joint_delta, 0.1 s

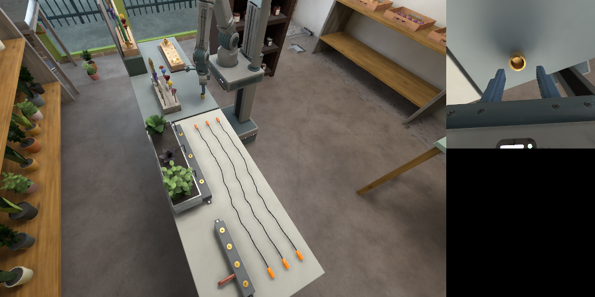R joints -22 19 13 137 -10 25 65, 338 188 72, 0 0 -100, -35 -94 0, 47. Torso joints 550. Base. Camera 712 1116 873, -28 -48 -83, -88 47 4

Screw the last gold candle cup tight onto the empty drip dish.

R496516493496493489504493 B500500500
